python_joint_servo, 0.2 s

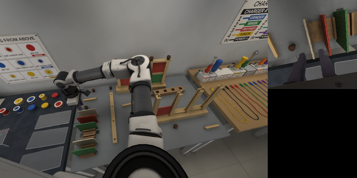R joints -7 98 -102 100 -84 76 -10, 527 429 881, 0 1 -100, -90 -43 0, 28. Torso joints 664. Base. Head 14 48. Camera 247 19 1453, 65 16 -74, 24 -97 0
arm.servo_j([-0.126, 1.704, -1.786, 1.748, -1.474, 1.326, -0.167])
arm.gripper.move(0.028)
torso.move(0.664)
base.move(0.000, 0.000, 0.000)
head.move(0.243, 0.837)

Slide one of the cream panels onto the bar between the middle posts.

arm.servo_j([-0.130, 1.688, -1.802, 1.737, -1.489, 1.313, -0.173])
